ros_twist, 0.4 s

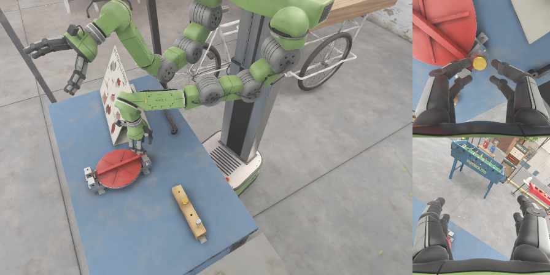R 754 -156 1318, 93 -3 -36, 15 -88 46, 126, tips 18 -74 147, 18 74 147, -18 74 147, -18 -74 147. L 590 -56 900, -3 6 -100, -88 -48 0, 34, tips 18 25 147, 18 -25 147, -18 -25 147, -18 25 147. Base. Camera 858 557 1768, -45 -41 -79, -71 70 4

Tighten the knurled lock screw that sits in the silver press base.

right_twist: {linear: {x: 0.000, y: 0.000, z: 0.000}, angular: {x: 0.00, y: 0.00, z: 0.00}}
right_gripper: {position: 0.126}
right_thumb: {thumb_x: 0.000, thumb_y: 0.000, thumb_z: 0.000}
right_index: {index_x: 0.000, index_y: 0.000, index_z: 0.000}
right_middle: {middle_x: 0.000, middle_y: 0.000, middle_z: 0.000}
right_ring: {ring_x: 0.000, ring_y: 0.000, ring_z: 0.000}
left_twist: {linear: {x: -0.018, y: -0.028, z: 0.001}, angular: {x: 0.00, y: 0.00, z: 1.94}}
left_gripper: {position: 0.018}
left_thumb: {thumb_x: 0.000, thumb_y: -0.014, thumb_z: -0.001}
left_index: {index_x: 0.000, index_y: 0.020, index_z: -0.005}
left_middle: {middle_x: 0.000, middle_y: 0.018, middle_z: -0.005}
left_ring: {ring_x: 0.000, ring_y: -0.020, ring_z: -0.005}
cmd_vel: {linear: {x: 0.000, y: 0.000}, angular: {z: 0.000}}
